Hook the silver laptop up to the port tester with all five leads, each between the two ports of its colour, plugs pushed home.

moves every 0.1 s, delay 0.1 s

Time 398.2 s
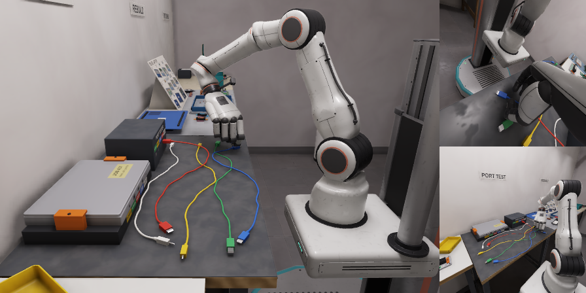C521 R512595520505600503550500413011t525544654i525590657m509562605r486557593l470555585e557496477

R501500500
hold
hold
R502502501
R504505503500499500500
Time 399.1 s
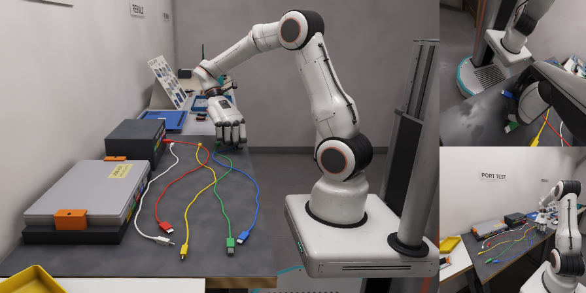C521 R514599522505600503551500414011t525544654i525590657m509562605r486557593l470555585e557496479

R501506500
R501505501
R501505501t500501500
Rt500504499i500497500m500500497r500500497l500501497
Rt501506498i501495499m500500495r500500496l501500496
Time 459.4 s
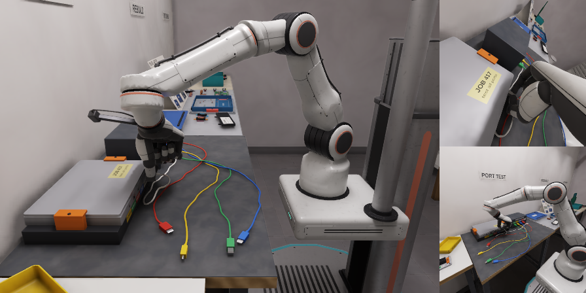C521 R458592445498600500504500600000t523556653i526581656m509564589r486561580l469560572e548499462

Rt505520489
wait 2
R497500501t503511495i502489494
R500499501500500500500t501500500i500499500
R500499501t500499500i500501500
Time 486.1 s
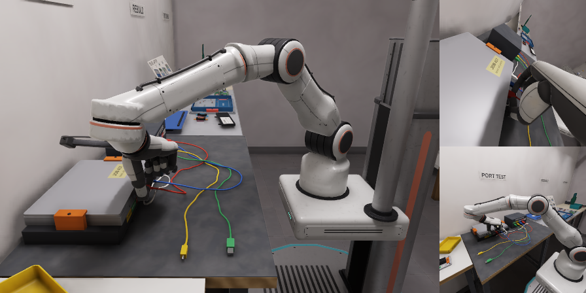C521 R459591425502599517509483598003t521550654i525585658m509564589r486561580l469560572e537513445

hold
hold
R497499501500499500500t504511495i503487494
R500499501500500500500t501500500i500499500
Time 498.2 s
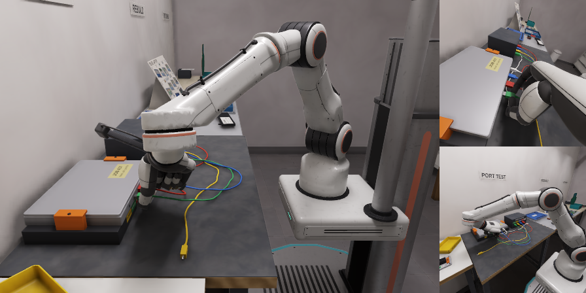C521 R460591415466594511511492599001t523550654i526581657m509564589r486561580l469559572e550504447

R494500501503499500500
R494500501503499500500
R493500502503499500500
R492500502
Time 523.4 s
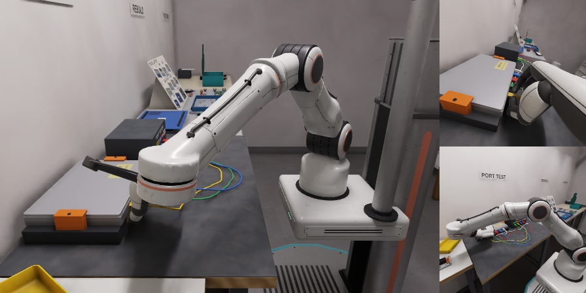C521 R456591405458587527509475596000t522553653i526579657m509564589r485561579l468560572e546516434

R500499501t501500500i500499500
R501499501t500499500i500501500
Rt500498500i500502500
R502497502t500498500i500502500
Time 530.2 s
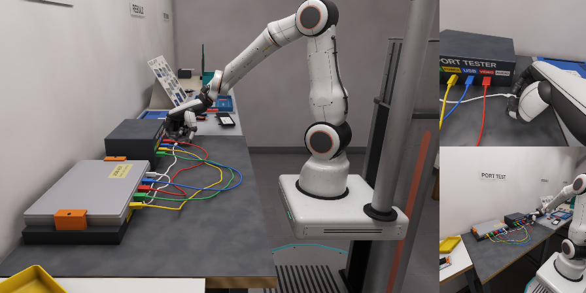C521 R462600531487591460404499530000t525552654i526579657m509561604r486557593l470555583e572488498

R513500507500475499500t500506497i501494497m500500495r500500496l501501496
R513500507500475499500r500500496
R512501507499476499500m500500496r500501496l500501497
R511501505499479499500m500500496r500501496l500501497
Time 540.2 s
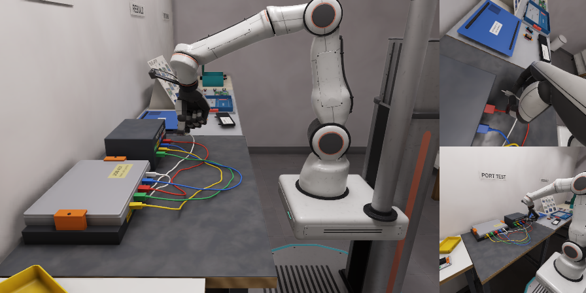C521 R469588523488597478516523596000t525554654i526580656m509564589r486561579l469560572e573487488

R493508495500495502500
R496505498500499501500
Rt501510495i502490495
Rt501506497i501494497
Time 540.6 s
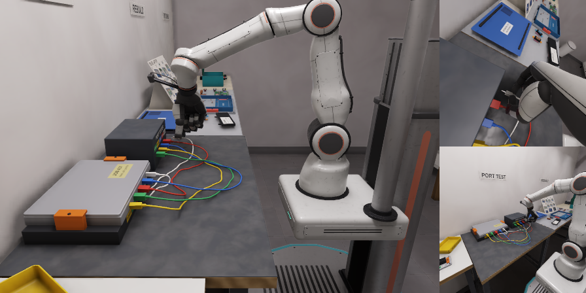C521 R466592521488597477509524597000t525554654i526580656m509564589r486561579l469560572e572487488

Rt501505498i501495498
R501500500
Rt500506498i501494497
R499499500t501509496i502491495
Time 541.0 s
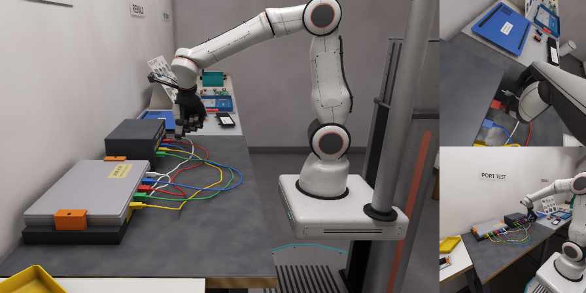C521 R466592521488597477509524597000t525553654i526581656m509564589r486561579l469560572e572487488

R497498501500499500500t501510496
R495498501500499499500i502490495
R494499501499499499500
R495499501499499499500
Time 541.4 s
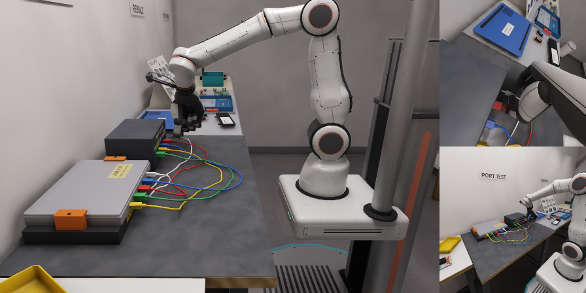C521 R464591522489597477509524597000t525554654i526580656m509564589r486561579l469560572e571487488

R496499501500499499500
hold
hold
R501499500
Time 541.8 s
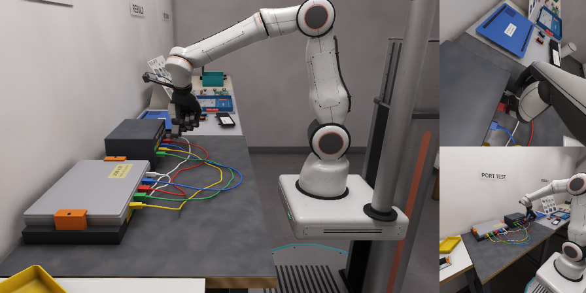C521 R463591522490597476508524597000t525554654i526580656m509564589r486561579l469560572e569488489

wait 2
R500499500
R499499500500499501500
R499499500
R499499501
R498499501
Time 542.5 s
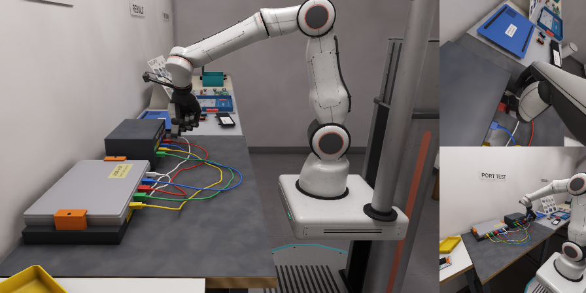C521 R462591522490597476507524597000t525554654i526580656m509564589r486561579l469560572e569488489

R498500500
R498500500
R498499500
R498499500
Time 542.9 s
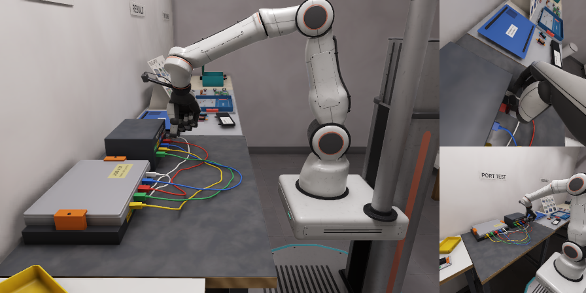C521 R461591522490597476507524597000t525554654i526580656m509564589r486561579l469560572e568488489

R498499500t502511495i502489494
Rt502513494i502487493
R499499500t503515492i503485491
Rt503518491i503483490
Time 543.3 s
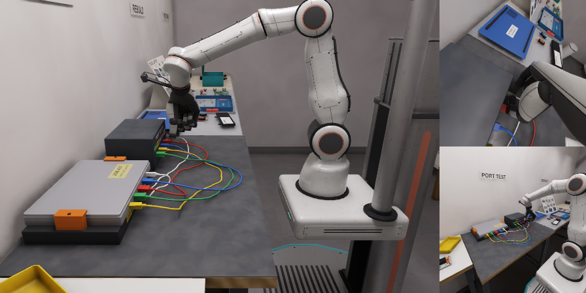C521 R461591522490597476507524597000t524554654i526581656m509564589r486561579l469560572e567488489

Rt504520490i504481489
Rt504522488i505479487
R498499500
R497499500
R496500500499500501500
R496500499
R496500499
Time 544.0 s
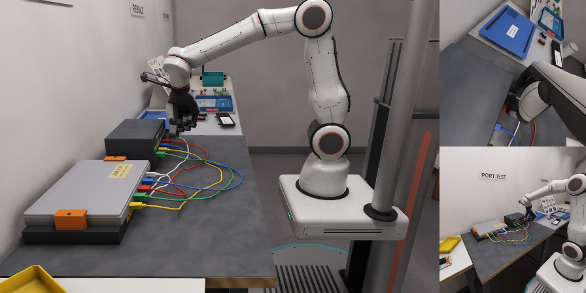C521 R460591522489596476507525597000t524554654i526581656m509564589r486561579l469560572e567488489

R496499499
R495499499
R495499499
R494499499
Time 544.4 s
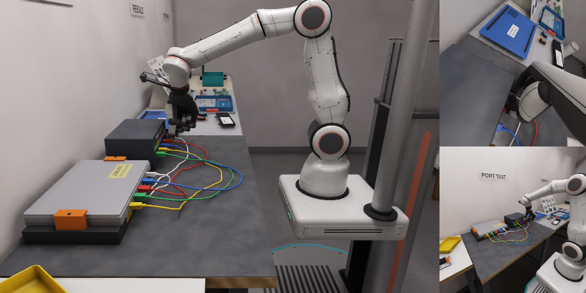C521 R460591522489596475507525596000t524554654i526581656m509564589r486561579l469560572e566489489

R493499499499500501500
R493499499
R494499499
R493499499
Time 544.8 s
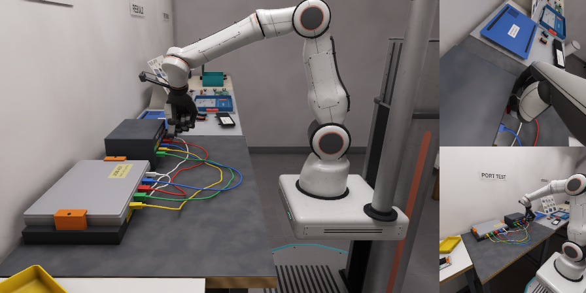C521 R458592522488596475508526596000t522555653i526581656m509564589r486561579l469560572e566489489

R492499499
R492499498
R492500498
hold
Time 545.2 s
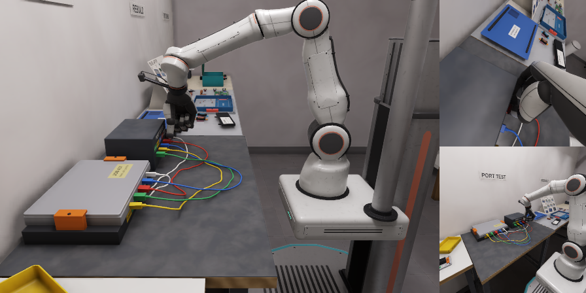C521 R457591521488596475508526596000t521556653i526581656m509564589r486561579l469560572e565489489

hold
R494499499
hold
R493499500
R492499500
hold
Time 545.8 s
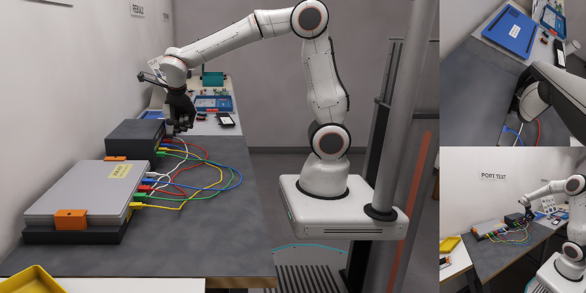C521 R457592521488596474508527596000t521556652i526581656m509564589r486561579l469560572e564489490

hold
R496499500t503510496i502489495
R500499500500500500500t500500499i500499500
R500500500t500499500i500501500
R500499500t500499499
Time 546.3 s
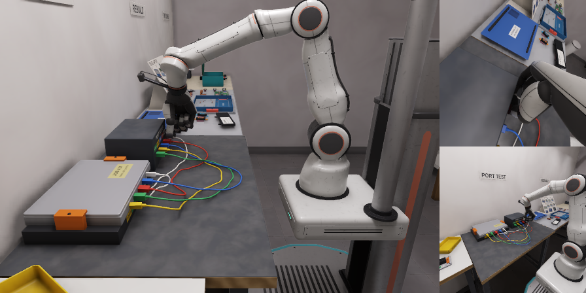C521 R457591521487596475508527596000t521555653i526582656m509564589r486561579l469560572e565489489

R501496500t501498500i500501500
R502493500t501498500i500502499
R505484501t502490501i499508499m500498506r500498505l501497503
R510475503501500501500t501485502i498515499m500497510l500498504
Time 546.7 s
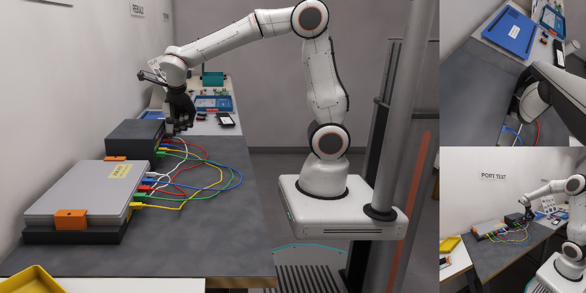C521 R457590521487596474508527596000t521553652i525584657m509564589r486561579l469560572e565489489

R520466507505501504500t501482504i498517502m500497511r500497509l501497508
R529463510510502508500t497484508i497513507m499500509r500499506l500499505
R536466512514502512500m499501506r500500505
R538473513517502514500t498495504m500501504r500500503l500500502
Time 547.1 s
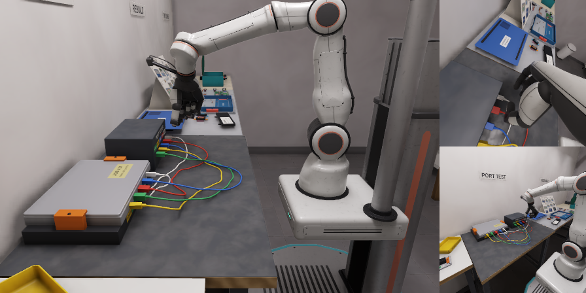C521 R464577525481596482508520598027t522534657i523602659m509561601r486558588l469556580e579486487

R532481510514502512500m500500502r500500503l501500502
R523487505510502508500r500500503l501500502
R514493503t501500500r500499502l501500502
R507496501502501501500t502499500r500499502l500500502
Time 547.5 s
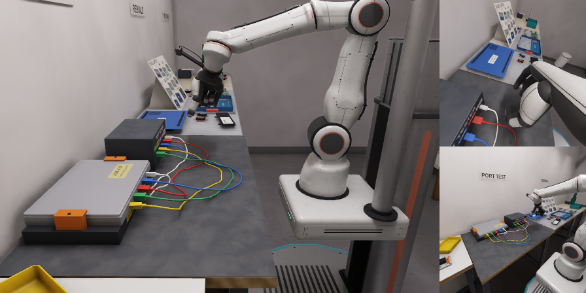C521 R477567530463593501508502600033t520529662i522605663m509562605r486558592l470556582e603487483

hold
R501499500t501500500l500499501
hold
hold
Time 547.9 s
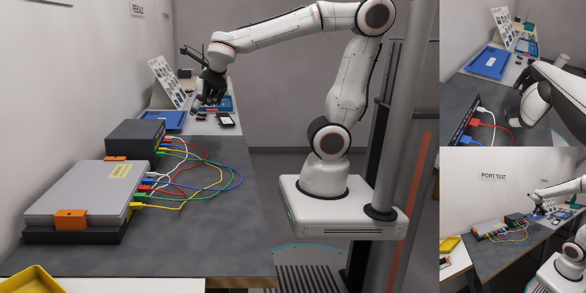C521 R479566531462592504509500600034t522528661i522605663m509562605r486557594l469556584e605488483

R500500500
hold
hold
hold
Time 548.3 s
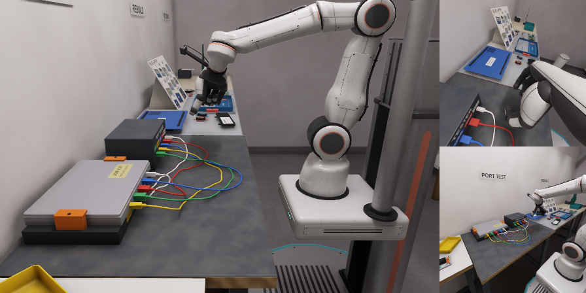C521 R479566531462593503509500600034t522528661i522605663m509562605r486557594l469555584e605488483

hold
hold
hold
hold
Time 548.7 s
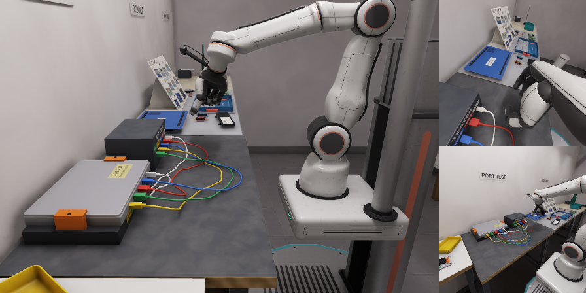C521 R479566531462593503509500600034t522528661i522605663m509562605r486557594l469555584e605488483

done
